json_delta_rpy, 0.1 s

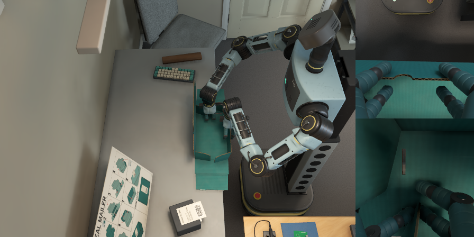R 440 -119 817, -7 -12 -99, -1 99 -12, 61, tips 19 -68 130, 19 9 130, -19 9 127, -19 -7 124. L 358 15 870, 2 0 -100, 1 100 0, 59, tips 18 38 131, 19 -37 131, -19 -38 131, -19 38 131. Base. Camera 530 951 2409, 4 -55 -83, -100 -1 -5

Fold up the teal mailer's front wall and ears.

{"right": {"position": {"x": 0.4, "y": 0.3, "z": -0.6}, "rotation": {"roll": -0.1, "pitch": -0.1, "yaw": -0.1}, "grip": 0.60, "thumb": {"thumb_x": -0.5, "thumb_y": -1.3, "thumb_z": 0.1}, "index": {"index_x": 0.0, "index_y": -3.3, "index_z": -0.4}}, "left": {"rotation": {"roll": 0.0, "pitch": 0.3, "yaw": -0.1}, "grip": 0.54, "thumb": {"thumb_x": 0.2, "thumb_y": 0.3, "thumb_z": 1.0}}}
